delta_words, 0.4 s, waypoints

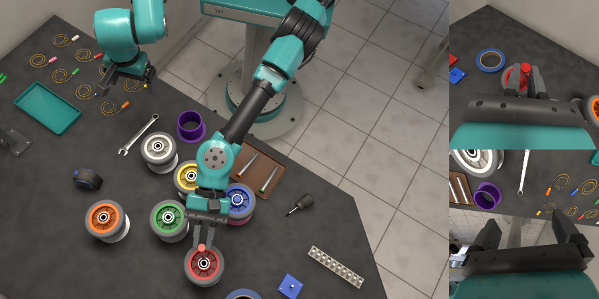R -230 816 578, 0 100 0, -97 0 26, 94. L -41 846 169, -15 40 -90, -99 0 16, 17. Camera 1032, 1 91 42, 100 -1 0

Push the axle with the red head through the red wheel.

R right 0 L away 1 tipnear 3 close 7
